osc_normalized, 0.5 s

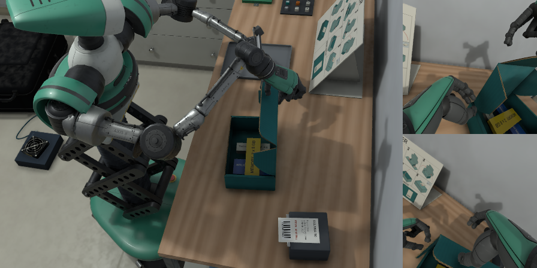R 607 47 284, -10 13 -99, 98 16 -7, 64, tips 15 7 125, 24 86 126, 7 87 126, -10 40 66, -21 39 59. L 556 143 123, 4 -82 -56, -100 -5 1, 10, tips 15 -34 124, 24 -59 125, 6 -59 126, -10 -40 66, -22 -39 60. Base. Camera 744 -859 1290, -26 56 -79, 95 29 -11

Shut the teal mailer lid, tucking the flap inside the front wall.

[-0.108, -0.018, -0.085, -0.014, -0.001, -0.001, -0.34, 0.000, 0.000, 0.000, 0.000, 0.000, 0.000, 0.000, 0.000, 0.000, 0.000, 0.000, 0.000, 0.000, 0.000, 0.000, -0.142, -0.170, 0.034, -0.006, 0.006, 0.022, 0.78, 0.000, 0.000, 0.000, 0.000, 0.000, 0.000, 0.000, 0.000, 0.000, 0.000, 0.000, 0.000, 0.000, 0.000, 0.000, 0.000, 0.000, 0.000]
